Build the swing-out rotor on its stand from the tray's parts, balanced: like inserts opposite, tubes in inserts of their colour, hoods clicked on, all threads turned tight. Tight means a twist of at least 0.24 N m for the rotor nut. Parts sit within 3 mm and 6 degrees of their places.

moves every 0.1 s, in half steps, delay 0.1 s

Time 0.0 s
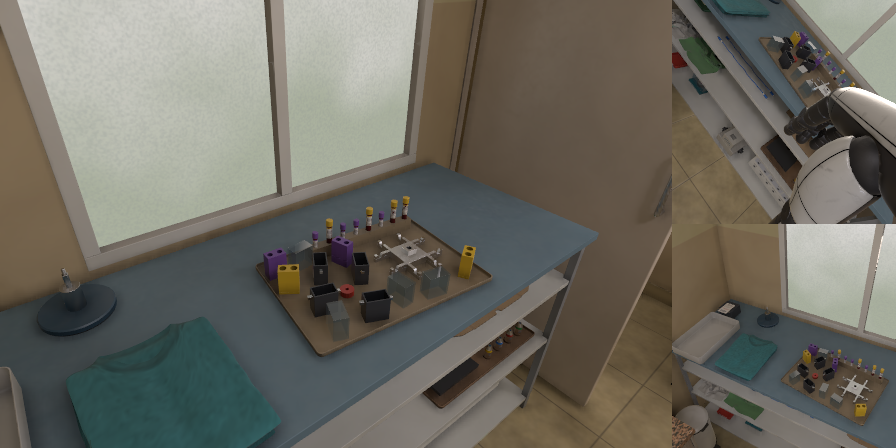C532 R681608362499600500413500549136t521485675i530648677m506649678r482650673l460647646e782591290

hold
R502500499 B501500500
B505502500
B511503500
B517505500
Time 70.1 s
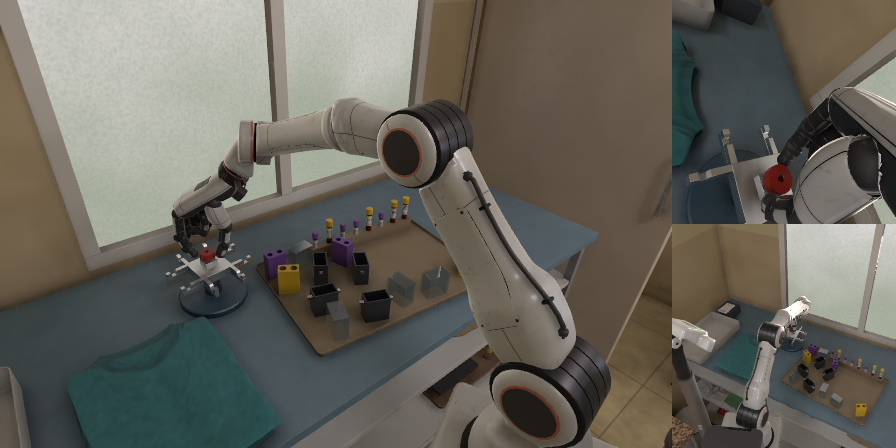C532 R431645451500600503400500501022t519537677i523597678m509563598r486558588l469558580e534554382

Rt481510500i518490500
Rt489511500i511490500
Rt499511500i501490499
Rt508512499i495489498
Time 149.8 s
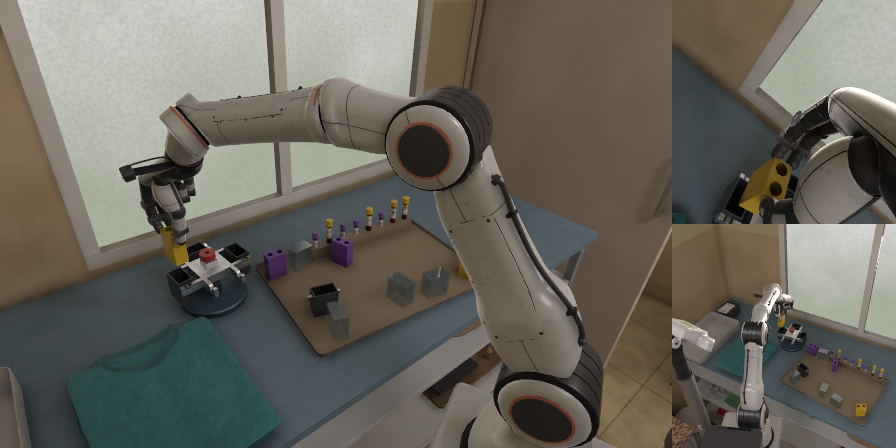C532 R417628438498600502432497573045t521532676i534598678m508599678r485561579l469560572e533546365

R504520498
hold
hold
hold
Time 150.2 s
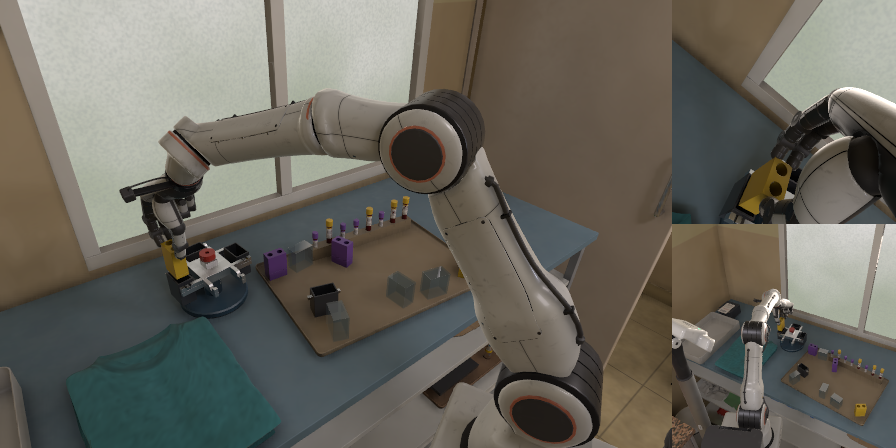C532 R417632438498600503432496573045t521532676i534598678m508599678r485561579l469560572e533547365

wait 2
R503498502
R505498503
hold
R503498499
hold
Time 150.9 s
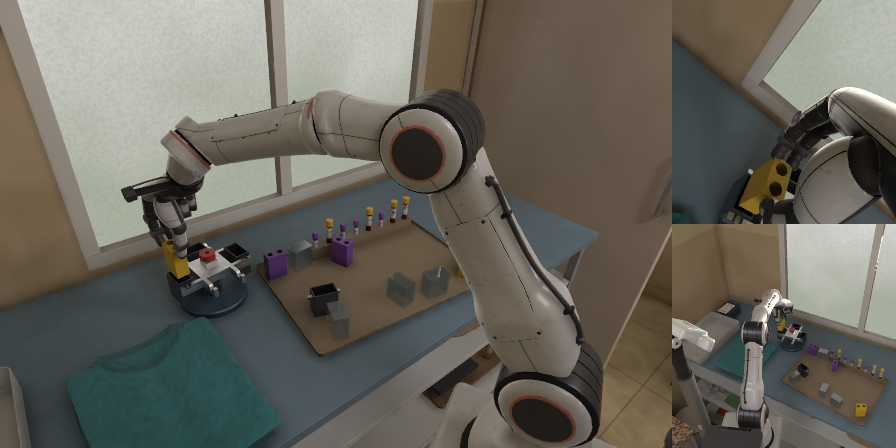C532 R418632439498600503432496573045t521532676i534598678m508599678r485561579l469560572e533547365

hold
R503500499
R503504499498500499500
R503506499
R500508500
R501508498
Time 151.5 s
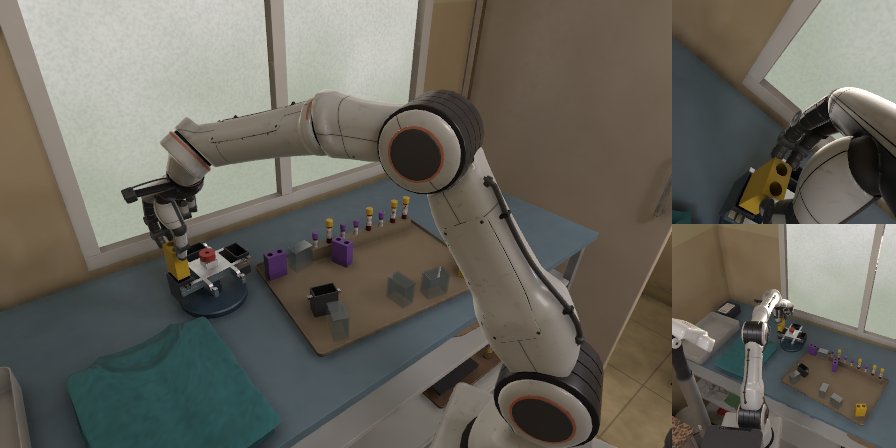C532 R418633439499600502432497573045t521532676i534598678m508599678r485561579l469560572e532547366

R503510499
R503510499
R503508499
R503504499
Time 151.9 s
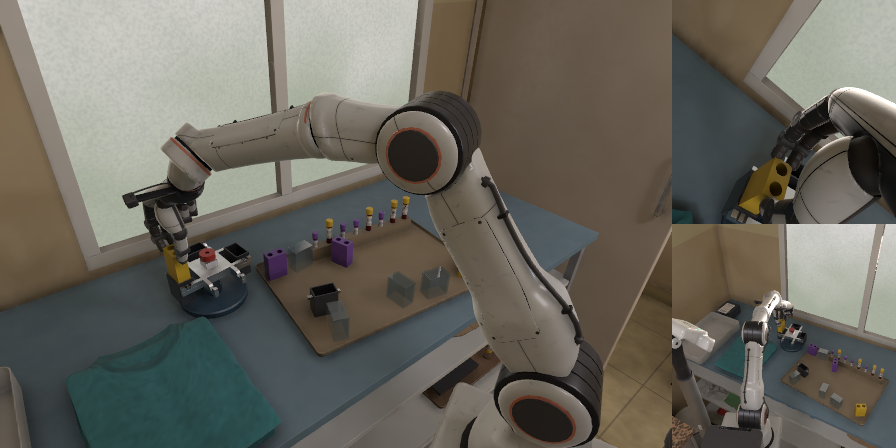C532 R418636439499600502432497573045t521532676i534598678m508599678r485561579l469560572e532547366

hold
hold
hold
R503502499
R503512499
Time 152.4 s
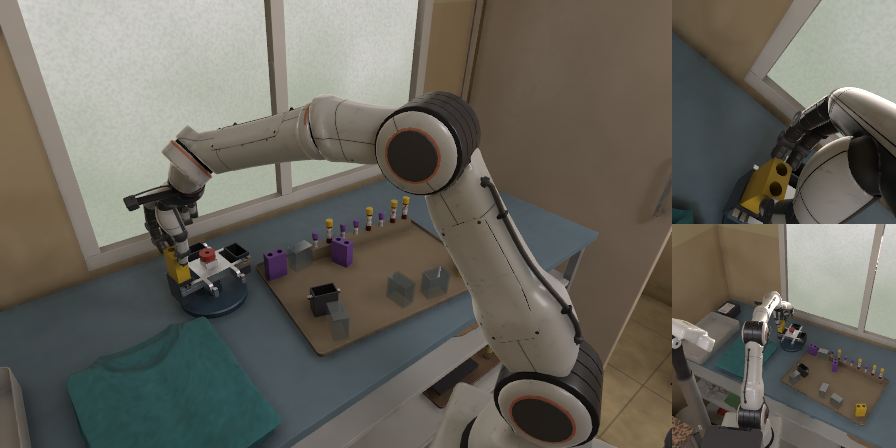C532 R418637439498600502432497573045t521532676i534598678m508599678r485561579l469560572e532547366

R503524499
R502534501
R502538501
R503538499
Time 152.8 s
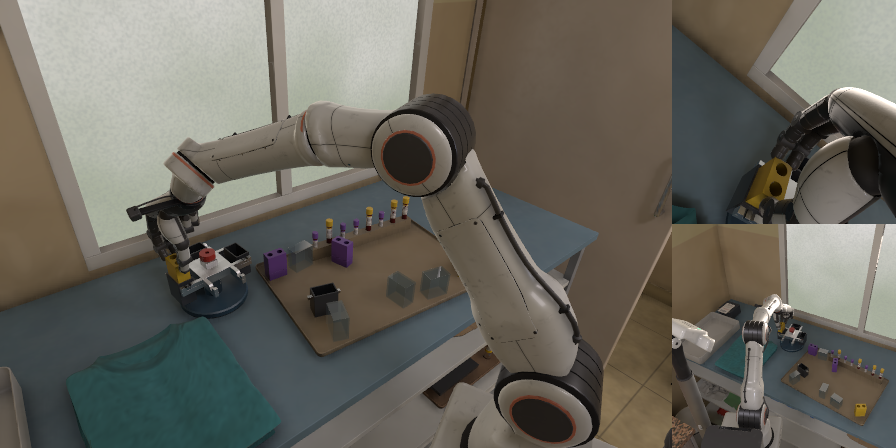C532 R418643439499600502432498573045t521532676i534598678m508599678r485561579l469560572e531548367

R503528499
R503518499t502517497i498491499m500492498
Rt501506499i499497499m500497499
Rt500499500i500501500m500501500
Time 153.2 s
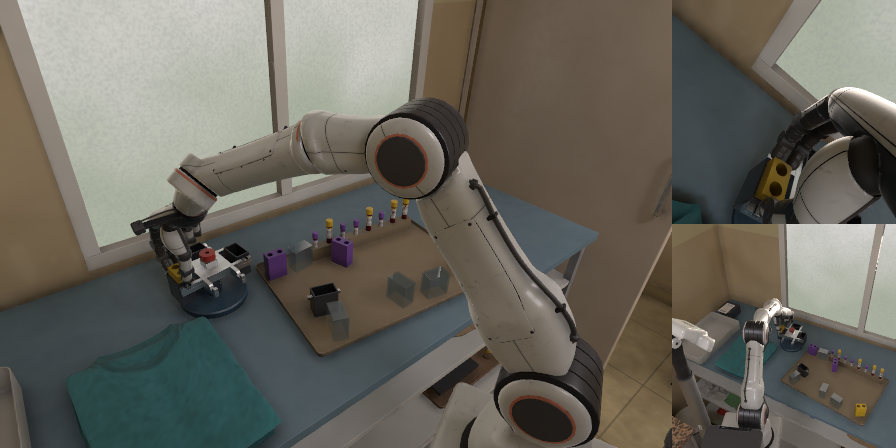C532 R418649439499600502432498573046t521531676i533598678m509599678r485561579l469560572e529550368

Rt500499500
Rt500499500i501502500m500502500
Rt500498500i500502500m500502500
Rt500498500i500503500m500503500
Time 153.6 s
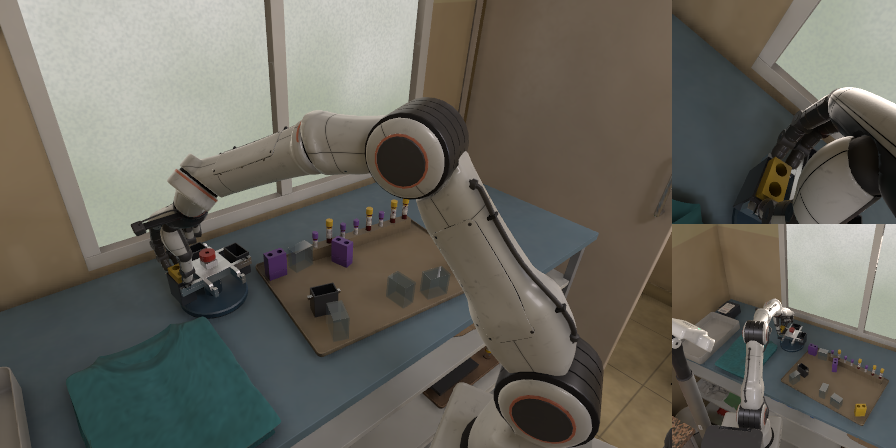C532 R418649439499600502432497573050t521529676i534600678m509601678r485561579l469560572e529550368

Ri500502500
Ri500502500m500502500r500499502l500499502
Rt500501500
Ri500501500m500501500r501497508l500497507
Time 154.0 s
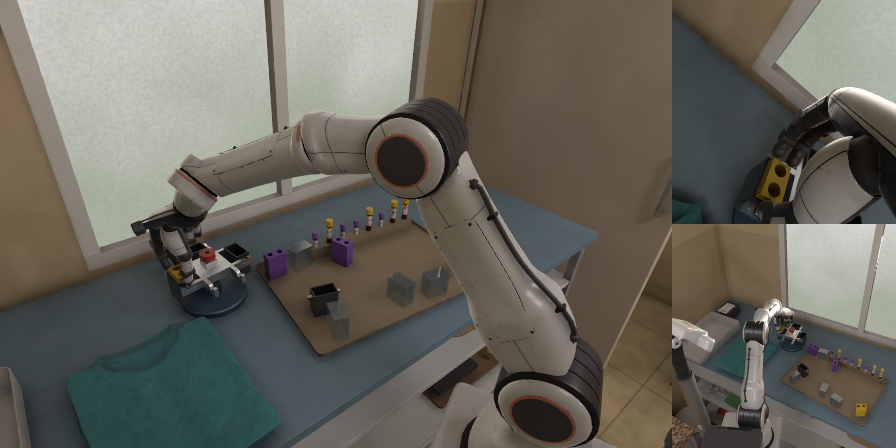C532 R418649439499600502432497573054t521528676i534603678m509604678r486560581l468559574e529550368

Ri500501500r501498505l501496506
Rr500496506l501498507
Rr500498504l501499505
Rr500499504l501500502
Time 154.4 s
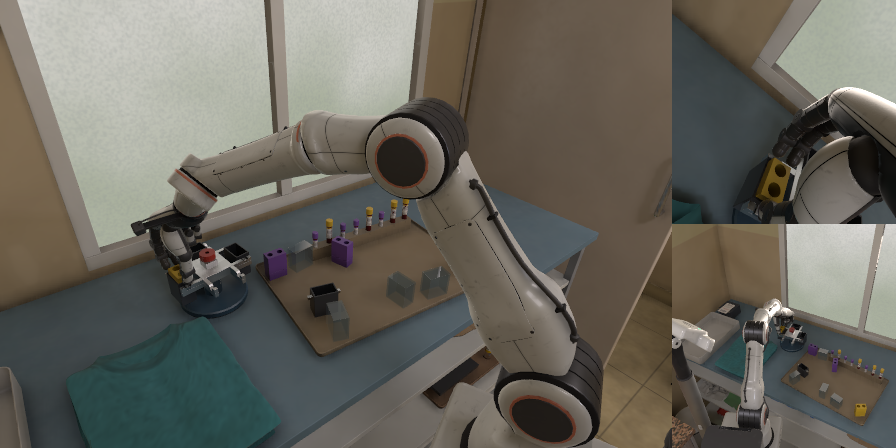C532 R418649439499600502432497573054t521529676i534604678m509604678r486557588l469555581e529550368

R503496499l501500502
R503484499r500501502
R505470503r499501502
R520450513500502500500r499501502l500500501
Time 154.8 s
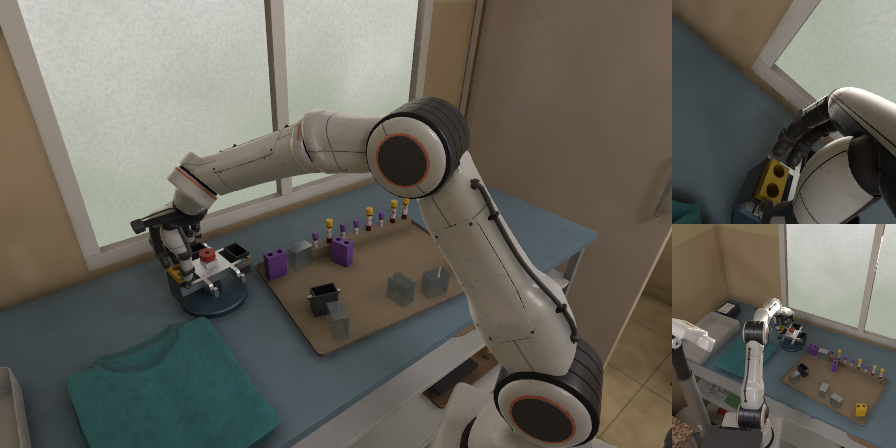C532 R418646439498600502432497573054t521529676i534604678m509604678r486557591l470555583e530549367

R541440525500504500500t500503500i500497500m500497500r500500502l500500501
R563452539500506500500t500505500i500495500m500495500r500500502
R576476548500508500500m500495500
R582498554500508500500t500504500i500495500m500495500
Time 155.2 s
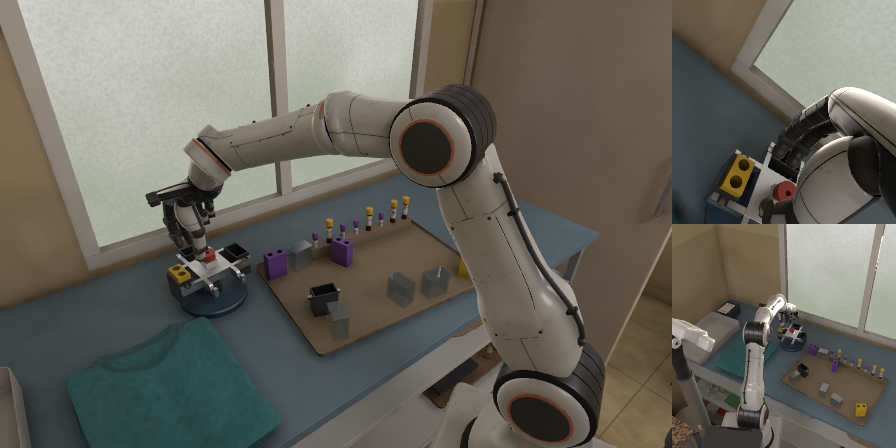C532 R428637445498600503435497576047t521532676i534601678m509601678r486557593l469555584e536545366

R584508555500508500500t500503500i500496500m500496500
R583518552500508500500t500503500
R581520551500508500500r500500499
R581524551501506498500t501509498i499496499m500495498r500501497l501501497
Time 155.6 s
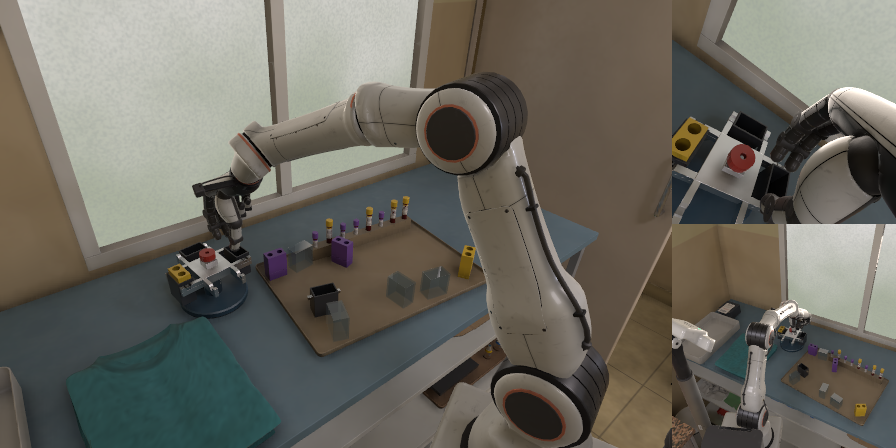C532 R447640458498600503440496580039t521536677i534596678m509596678r486557594l469555584e545542368

R580524553501508498500t500501500i500499500m500499500r500501500l501500500
R575528549500508500500t500506499i499497499m500497499r500500499l501500499
R571530545502506501500t499497501i500502501m500502501r500499502l500499502
R549528531503504499500
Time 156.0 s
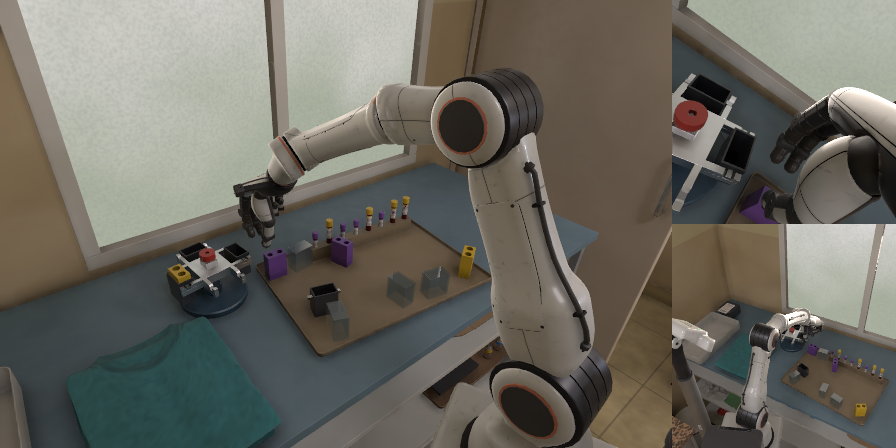C532 R463646469497600503444496582031t522541676i533594677m509593677r486557593l470556584e549541371

R527520517r500500501l500500501
R511512505501502498500
Rt500499500
R501496498
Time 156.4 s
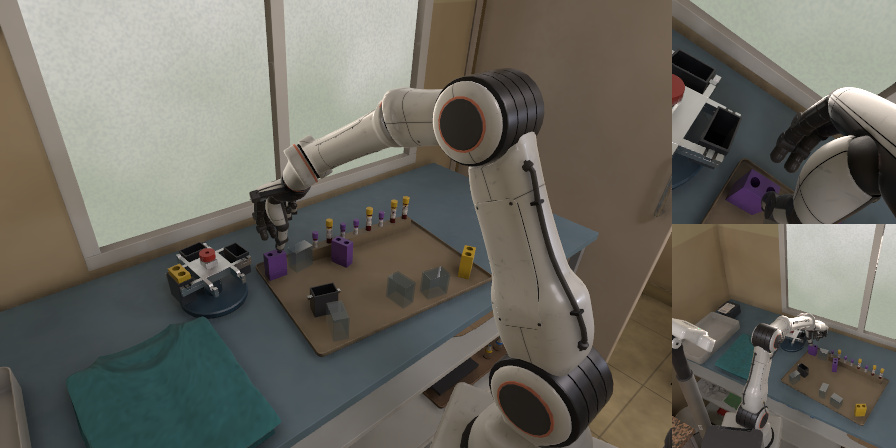C532 R467650472498600503445496583036t521538676i533596678m509595678r486557594l470555585e550542373

hold
hold
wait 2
R499496497
hold
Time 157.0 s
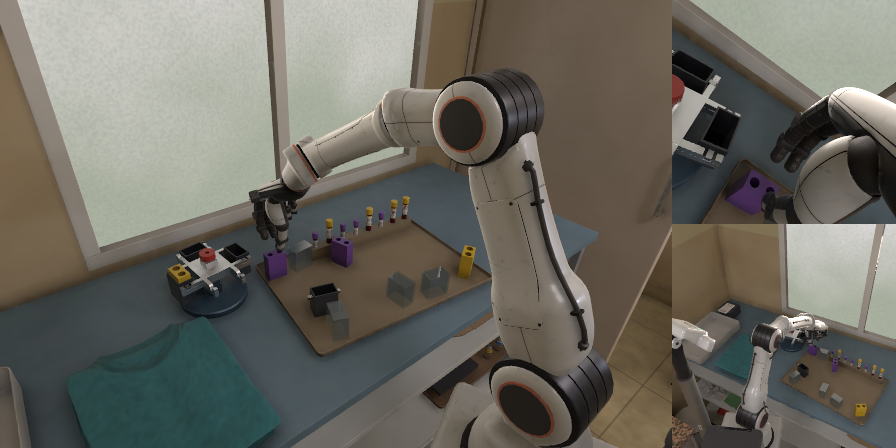C532 R467649472498600504445496583036t521538676i533596678m509595678r486557594l470555585e550542373

hold
hold
R503508499
R504520498
R502534497
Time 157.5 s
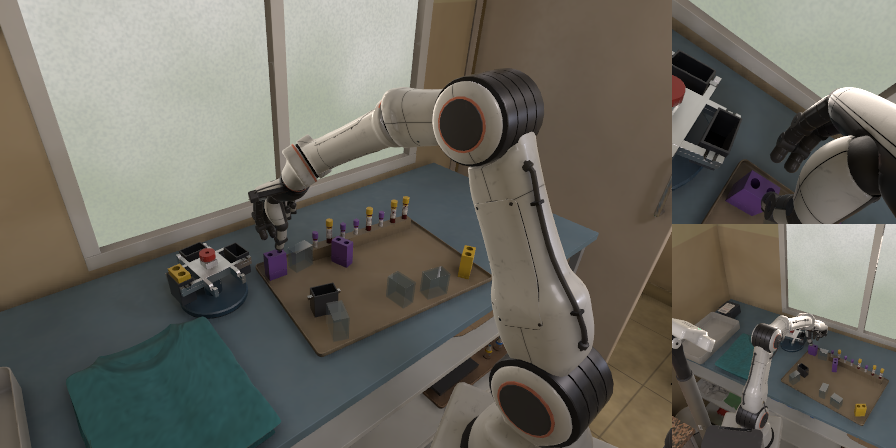C532 R466650472498600504445496583036t521538676i533596678m509595678r486557594l470555585e549542373

R501542498
R501538498
R501526498
R501510498
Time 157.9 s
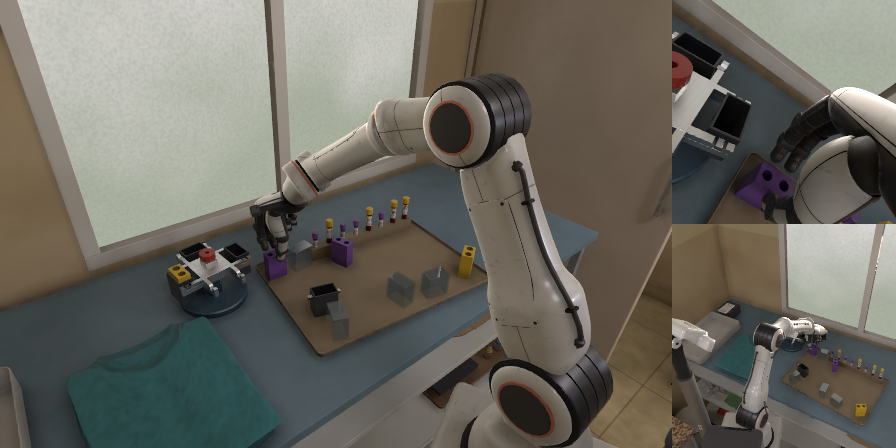C532 R466659472498600504445496583036t521538676i533596678m509595678r486557594l470555585e547544376

hold
hold
Rt500502500i500496500m500497500
Rt500504500i500494500m500495500
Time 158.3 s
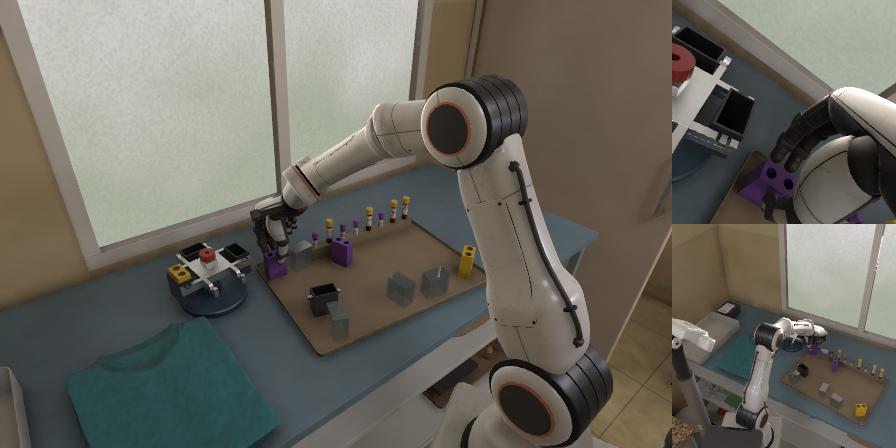C532 R466660472498600504445496583036t521538676i533595678m509595678r486557594l470555585e547544376

Rt500504500i500494500
Rt500504500i500494500m500495500
Rt500504500i500494500m500495500
Rt500499500i500498499m500495500
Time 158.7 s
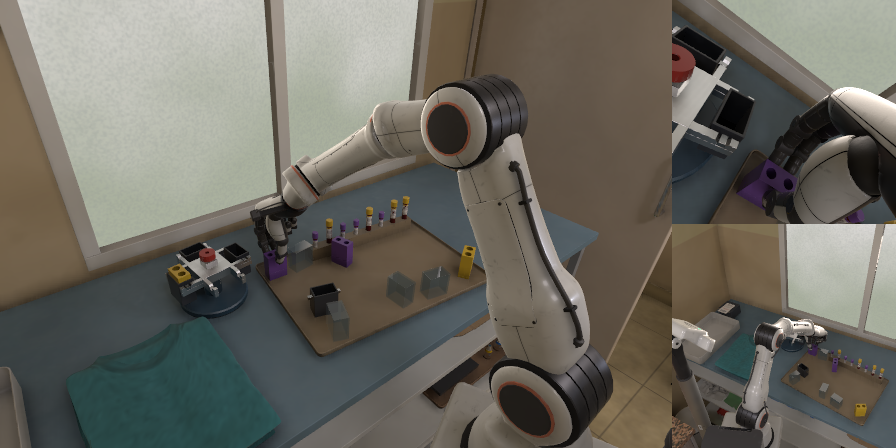C532 R466660472498600504445496583026t521541677i534588679m509589678r486557594l470555585e547544376

Rt500504499i500497499m500499499
Rt501514496i499494497m500496497r500501496l501501497
Rt502523493i499490497m500493496r500500496l501501496
Rt502523493m500491496r500500496
